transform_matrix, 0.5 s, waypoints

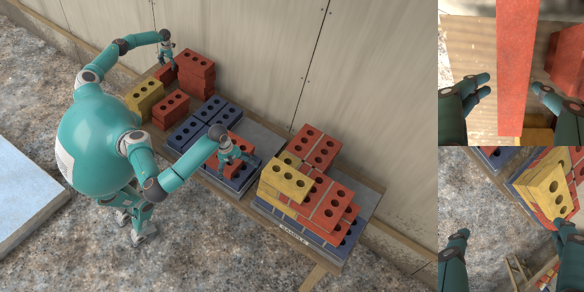R 308 -596 466, 26 -26 -93, 85 -39 35, 126, tips 0 -75 146, 12 74 147, -12 74 147. L 632 420 127, 0 0 -100, 24 -97 0, 65, tips 0 42 146, 12 -40 146, -12 -40 146. Base. Camera -288 -1142 1704, 40 44 -80, 78 -63 4
right matrix: 0.453 0.852 0.261 0.308 0.884 -0.392 -0.256 -0.596 -0.116 0.346 -0.931 0.466; gripper: 0.126; thumb: 0.000 -0.075 0.146; index: 0.012 0.074 0.147; middle: -0.012 0.074 0.147
left matrix: 0.972 0.236 0.003 0.632 0.236 -0.972 -0.003 0.420 0.002 0.003 -1.000 0.127; gripper: 0.065; thumb: 0.000 0.042 0.146; index: 0.012 -0.040 0.146; middle: -0.012 -0.040 0.146
base: 0.000 0.000 0.000

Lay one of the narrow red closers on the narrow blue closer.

right matrix: 0.453 0.852 0.261 0.308 0.884 -0.392 -0.256 -0.596 -0.116 0.347 -0.931 0.467
left matrix: 0.972 0.236 0.005 0.632 0.236 -0.972 -0.002 0.420 0.004 0.003 -1.000 0.117; gripper: 0.060; thumb: 0.000 0.038 0.146; index: 0.012 -0.036 0.146; middle: -0.012 -0.036 0.146
